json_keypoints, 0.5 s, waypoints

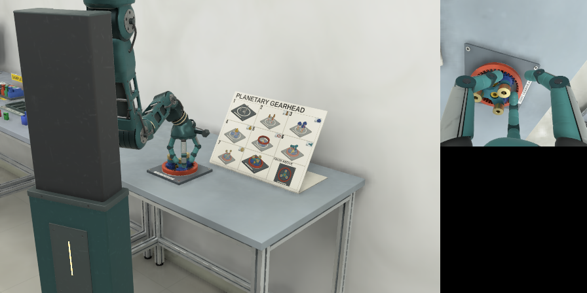R 472 -15 70, 0 0 -100, -82 57 0, 45, tips 0 -31 152, 27 16 152, -27 16 152. Base. Camera -1075 -761 745, 88 34 -34, 37 -93 1
{"arm": {"points": [471.8, -14.4, 190.0, 498.9, -33.1, 70.1, 444.9, 3.9, 70.0], "thumb": [0.0, -30.9, 151.9], "index": [27.0, 15.6, 152.2], "middle": [-26.9, 15.5, 152.5]}, "base": [0.0, 0.0, 0.000]}

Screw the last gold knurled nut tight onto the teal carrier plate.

{"arm": {"points": [479.3, -8.3, 189.6, 506.5, -27.4, 69.6, 452.1, 10.6, 69.6], "thumb": [0.0, -31.0, 151.9], "index": [26.9, 15.9, 152.1], "middle": [-27.3, 15.7, 152.9]}, "base": [0.1, 0.0, 0.000]}
